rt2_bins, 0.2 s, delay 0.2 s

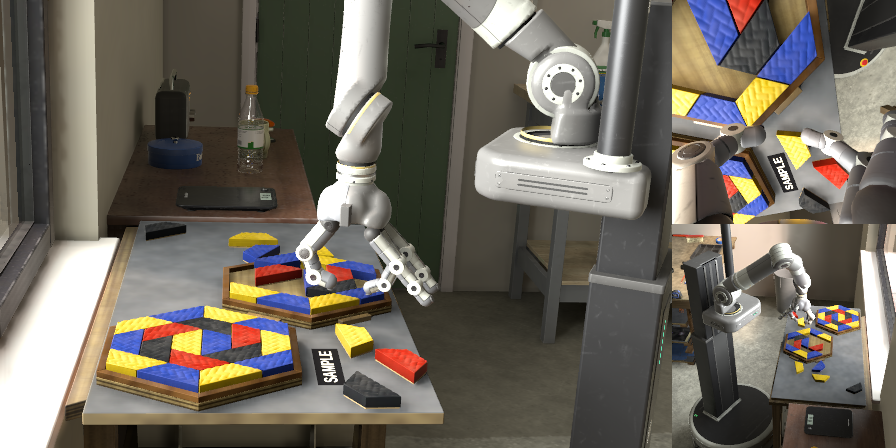R 289 367 912, 0 -1 -100, -99 -15 0, 43, tips 0 -34 158, 30 124 157, 0 32 160, -30 125 157. Base. Camera -270 1809 1465, 36 -89 -28, -92 -39 5

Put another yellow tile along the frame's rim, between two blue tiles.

0 119 143 126 127 128 158 184 128 128 128 128 128 128 128 128 128 128 128 128 128 128 128
